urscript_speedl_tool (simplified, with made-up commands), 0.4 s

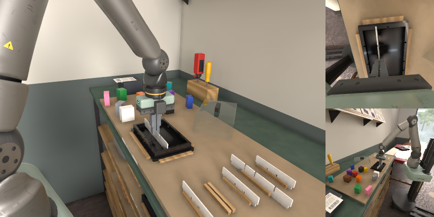R -20 341 624, 0 100 1, 90 0 43, 2. Base. Camera 401, 1 39 92, 100 -1 0

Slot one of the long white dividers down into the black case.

speedl(in_tool([0.000, -0.001, 0.009, 0.00, 0.00, 0.00]), a=5)
rq_move(255)
set_base([0.000, 0.000, 0.000])
